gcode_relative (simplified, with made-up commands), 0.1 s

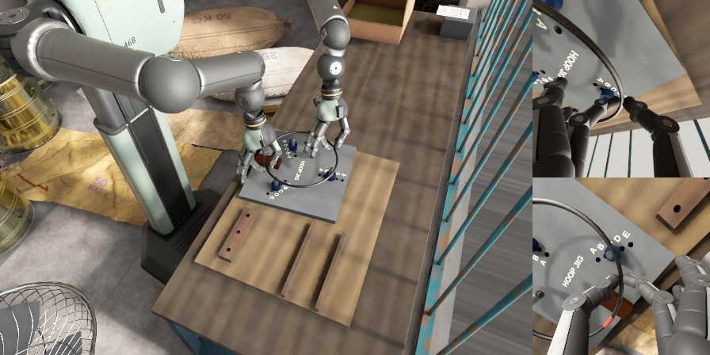R 437 42 102, 20 -8 -98, -58 -81 -6, 2, tips 0 -11 145, 23 78 144, 0 9 147, -23 81 144. L 561 217 103, 28 -30 -91, 58 81 -9, 2, tips 0 11 145, 23 -78 145, 0 -9 147, -23 -78 145. Base. Camera 877 -510 929, -39 49 -78, 82 57 -6

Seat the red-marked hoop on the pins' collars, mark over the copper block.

T1 G91 G1 X-0.4 Y-0.8 Z-5.9 A0.0 B0.0 C0.0 S0.0
T2 G91 G1 X-0.2 Y0.2 Z-4.9 A0.0 B0.0 C0.0 S0.0
